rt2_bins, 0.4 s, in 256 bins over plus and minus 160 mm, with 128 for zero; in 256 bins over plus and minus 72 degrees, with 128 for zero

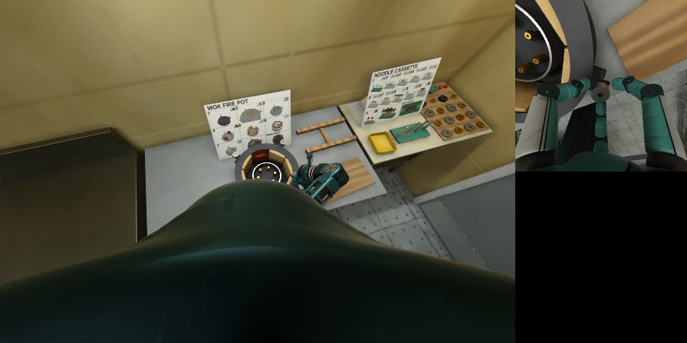R 364 -206 133, 0 -1 -100, -64 -76 1, 38, tips 0 -28 152, 24 14 152, -23 13 152. Base. Camera 90 -2 911, 41 -1 -91, -2 -100 0

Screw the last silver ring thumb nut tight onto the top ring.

0 128 128 127 128 128 69 240 128 138 123 114 120 121 142 120 120 128 128 128
